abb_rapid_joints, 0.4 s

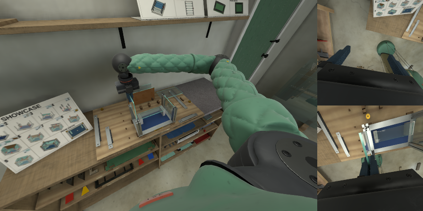R joints 86 43 -82 123 -90 96 79, 622 -102 1140, 0 0 -100, 1 -100 0, 4. L joints 24 113 -2 113 119 -102 21, 495 602 1434, 0 0 -100, 0 -100 0, 110. Torso joints 774. Base. Head -27 43. Camera 134 -33 1537, 64 -33 -69, -45 -89 1
T_ROB_R: MoveAbsJ [85.6,43.5,-81.6,123.3,-90.0,95.9,79.2], vmax, fine, tool0;
T_ROB_R: g_MoveTo 3.7;
T_ROB_L: MoveAbsJ [23.8,112.6,-2.0,113.2,118.6,-101.6,21.0], vmax, fine, tool0;
T_ROB_L: g_MoveTo 110.0;
Set_torso [773.6];
Set_base [0.0,0.0,0.0];
Set_head [-26.9,43.3];

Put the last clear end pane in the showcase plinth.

T_ROB_R: MoveAbsJ [85.2,43.5,-81.8,123.3,-90.5,95.6,79.2], vmax, fine, tool0;
T_ROB_R: g_MoveTo 0.0;
Set_head [-26.8,43.3];
